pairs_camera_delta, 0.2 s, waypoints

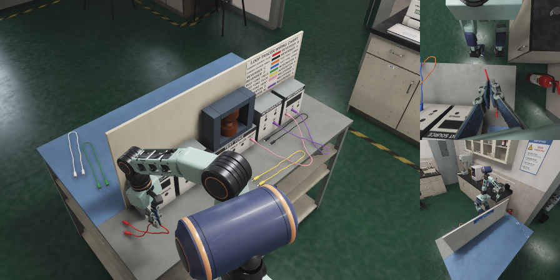R -183 278 1222, 16 77 61, -51 60 -62, 2. Base. Camera 2096, 0 -71 -70

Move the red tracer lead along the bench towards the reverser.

position x=+30 y=-1 z=+37 rotation rx=+1.2 ry=-7.2 rz=-5.1 grip=-2 | base forward=+0 left=+0 turn_left=+0.0
